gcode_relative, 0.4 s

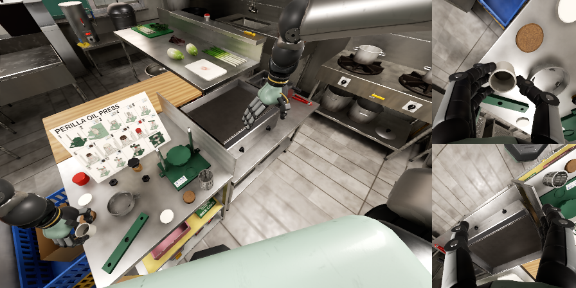R 514 -300 333, 0 0 -100, 0 100 0, 126, tips 0 -75 145, 23 74 147, 0 74 147, -23 74 147. L 359 427 83, -1 1 -100, 93 -37 -2, 42, tips 0 28 144, 23 -22 146, 0 -31 147, -23 -21 145. Base. Camera 129 -17 727, 61 -15 -78, -24 -97 0

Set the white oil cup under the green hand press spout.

T1 G91 G1 X0.1 Y0.1 Z0.0
T2 G91 G1 X35.2 Y-80.0 Z22.2 A-0.1 B-0.1 C-4.5 S26.7
